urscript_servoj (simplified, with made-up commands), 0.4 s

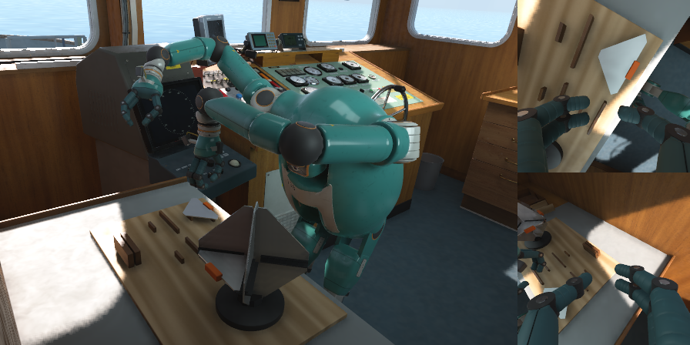R joints 72 125 -45 114 -38 41 -122, 495 -346 285, 61 48 -64, 62 -78 0, 30, tips 0 -24 146, 12 23 146, -12 23 146. L joints 121 20 -70 86 -86 96 -70, 415 -127 140, 5 1 -100, -96 -29 -5, 33, tips 0 26 130, 12 -25 131, -12 -25 131. Torso joints 412. Base. Camera 1001 649 625, -65 -64 -41, -72 69 5
right: servoj([1.2617, 2.1785, -0.7788, 1.9973, -0.6555, 0.7100, -2.1360])
right: rq_move(194)
right: set_thumb([0.000, -0.024, 0.146])
right: set_index([0.012, 0.023, 0.146])
right: set_middle([-0.012, 0.023, 0.146])
left: servoj([2.1060, 0.3406, -1.2183, 1.5047, -1.4973, 1.6705, -1.2240])
left: rq_move(188)
left: set_thumb([0.000, 0.026, 0.130])
left: set_index([0.012, -0.025, 0.131])
left: set_middle([-0.012, -0.025, 0.131])
set_torso([0.412])
set_base([0.000, 0.000, 0.0000])

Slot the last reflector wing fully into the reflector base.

right: rq_move(195)
right: set_thumb([0.000, -0.024, 0.145])
right: set_index([0.012, 0.022, 0.146])
right: set_middle([-0.012, 0.022, 0.146])
left: servoj([2.0527, 0.1866, -1.2710, 1.4593, -1.5498, 1.5985, -1.4960])
left: rq_move(187)
left: set_thumb([0.000, 0.025, 0.130])
